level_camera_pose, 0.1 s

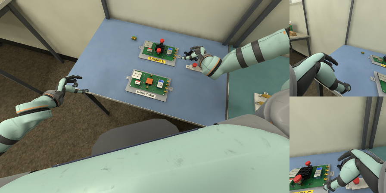R 232 488 451, -58 64 51, 66 0 75, 48, tips 13 -2 104, 13 81 105, 5 36 62. L -267 478 259, 65 65 40, 53 0 -85, 42, tips 13 -2 104, 13 -77 105, 5 -36 62. Base. Head -14 63. Camera 609, 1 92 39, 100 -2 0
R558622363442564551566500575048t500500500i500500500m500500500 L433619315565565540553500415042t500500500i500500500m500500500 B500500500 E500500

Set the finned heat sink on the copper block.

R568626370442563551566500575048 L433620315565565540553500415042t500501500
